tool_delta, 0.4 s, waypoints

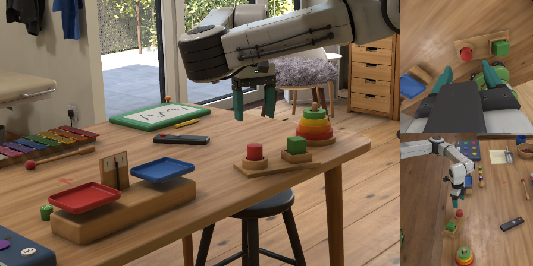R 116 401 1563, 0 100 1, 94 0 35, 70. Camera 549, -1 27 96, 100 4 0

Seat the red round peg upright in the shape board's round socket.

R500500477500500500500
